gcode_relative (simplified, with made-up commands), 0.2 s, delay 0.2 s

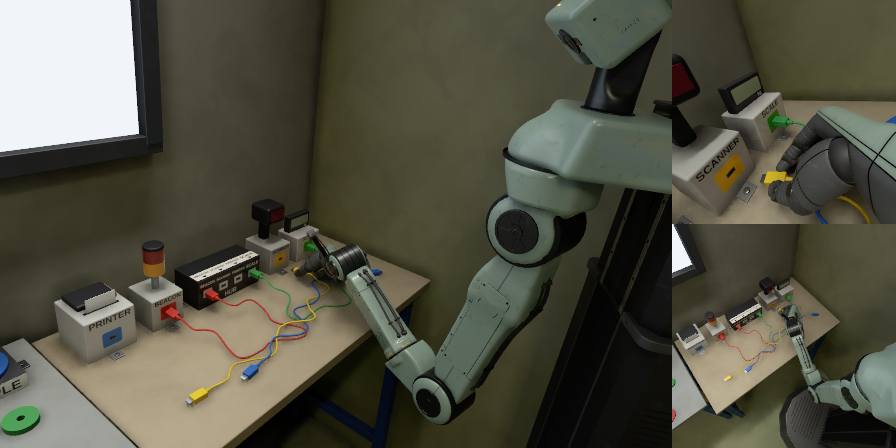R 529 -406 19, 71 -22 -67, -29 -96 1, 4, tips 20 39 148, 21 70 150, 8 53 86, -13 48 76. Base. Camera 283 722 666, 14 -91 -40, -98 -19 10

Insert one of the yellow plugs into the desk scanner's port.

G91 G1 X-0.1 Y0.1 Z5.4 A0.0 B0.0 C0.0 S0.0
M100 (middle) 0.0 0.1 -2.1
M100 (ring) 0.0 -0.1 -2.8
